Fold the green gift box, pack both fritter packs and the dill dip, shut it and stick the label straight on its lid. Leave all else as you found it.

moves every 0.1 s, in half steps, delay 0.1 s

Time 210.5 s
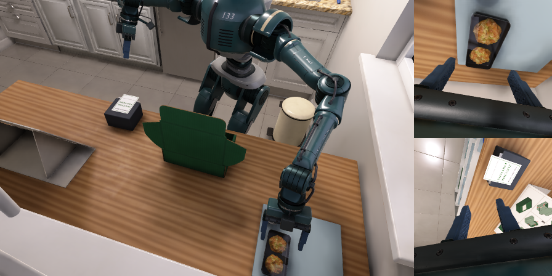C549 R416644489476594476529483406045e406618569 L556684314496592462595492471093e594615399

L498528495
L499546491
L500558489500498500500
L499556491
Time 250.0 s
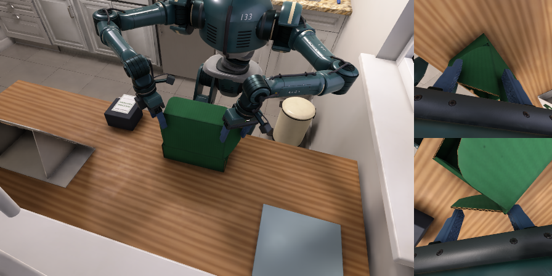C549 R461661409520598494556484419070e411606477 L524661393480598506411484458070e605615416

R544506497e516502480 L461506520
R546504496e518496479 L459504519
R541504498 L464504517
R533504502 L470504517
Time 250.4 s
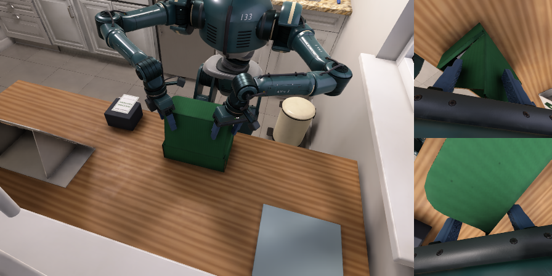C549 R470663409520598494555484418071e414606473 L516662398480598506411484458070e600615415

R523510513 L485510522
R513518522 L499518527
R507526528501500498497 L509524527
R505530527 L510528525
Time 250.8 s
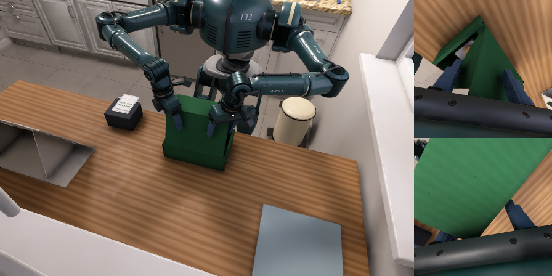C549 R474665412520598494555484418071e415607472 L514665402480598506411484458070e598617415

R500528523 L508526518
R498522516 L507520511
L505512504
R497508503
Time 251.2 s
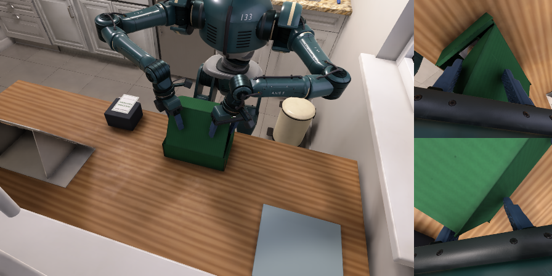C549 R474670416521598494555483418068e413609475 L516670406480598506411484458070e601619415

hold
hold
hold
R501510509501500503512 L502508507499500497510
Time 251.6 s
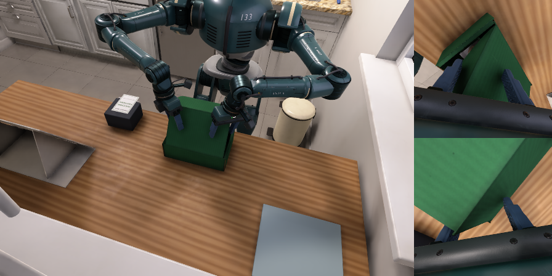C549 R474670416521598494555483418068e413609475 L516670406480598506411484458070e601619416

R505520517502500505500 L507516515498500495500
R502532524504500512500 L511528521497500490500
R499538525505500517500 L515536518497500486500
R498544523507500522500 L515544516495502479500
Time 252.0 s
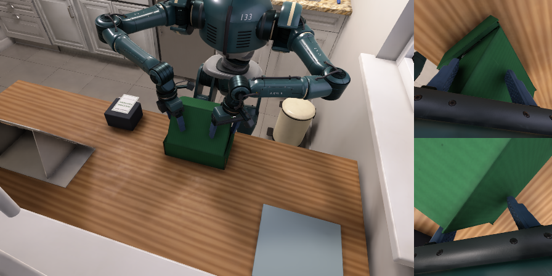C549 R474674419515599495556488418081e413610474 L518674409485599504410488458080e601620416

R496542516507500522500 L510542512494500476500
R495528509505500515500 L506526507
R495508502502500505500 L504506500500500496500
R492480493497500490500 L503480491505500510500e522490504
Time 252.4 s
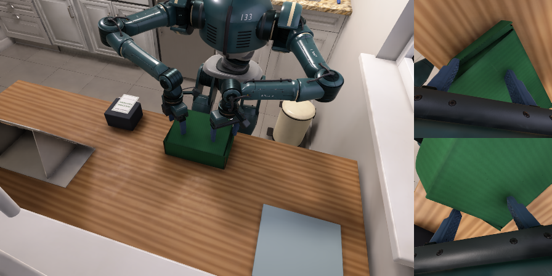C549 R474681422504600499557497418080e416611471 L520680411496600501409497458080e596622415

R488458485495500479500 L502456482507500522500e546484508
R484442486494500476500 L506440479506500524500
R480434486496500482500 L510434478506500519500
R474422488497500490500 L516424478
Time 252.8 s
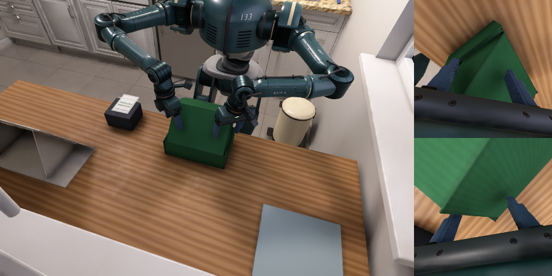C549 R471671420517598495556486418080e411610476 L521671408483598505410487458080e603619416

R470416493499502497510 L522416480501500503461
R472424494503512499500 L521420489500496500500
R477436487504526500500e500468506 L517430495498492499500
R480462478508546501500e509472493 L508452507496486499500
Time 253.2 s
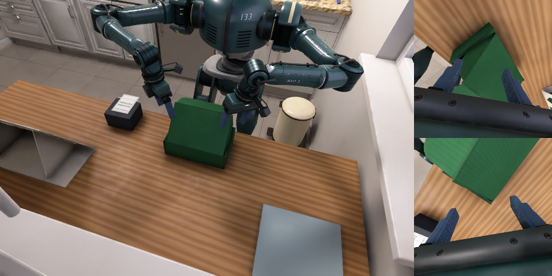C549 R466655418520598494550484415090e409604481 L525654404480598505411484456065e608613417

R486482469513564500500e514480484 L501468515497482497500
R487490465515572499500e515488482 L499476519497480497500
R489492466513574499500e518486479 L499476521497478497500
R489492466513574500500 L499476521495478496500
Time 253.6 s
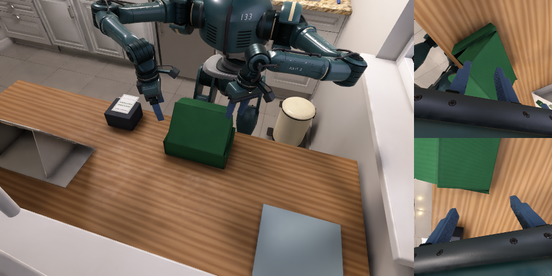C549 R462650412518598495506494400090e411600478 L526647408482598500417485446041e609608418

R489492466513576500500 L498474523495478496500
R495498466513576499500 L499476521496478499500e491474501
R504506467513574499500 L497476520496478499500
R515514469513574499500 L495480519496480499500
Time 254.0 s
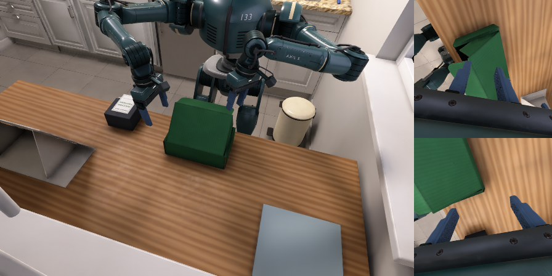C549 R461649405516599496452504413090e415597474 L526642412485599494427484433041e607604418

R528524470512574496500 L491484520496480499527
R541534470510576495500 L485490518496478499500
R547540470511576493500e533506467 L477498515496478499500
R551542472511574493500 L472504513496478500500
